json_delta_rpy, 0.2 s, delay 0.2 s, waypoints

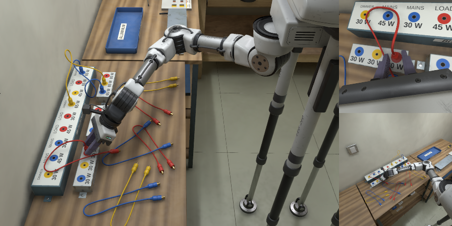R 829 179 881, 60 23 -76, 36 -93 0, 28. Base. Camera 516 976 1804, 3 -73 -69, -100 -4 -1

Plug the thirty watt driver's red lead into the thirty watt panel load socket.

{"arm": {"position": {"x": -22.2, "y": -8.8, "z": 25.4}, "rotation": {"roll": -2.7, "pitch": 4.0, "yaw": 0.4}}, "base": {"forward": -0.4, "left": 0.3, "turn_left": 0.0}}
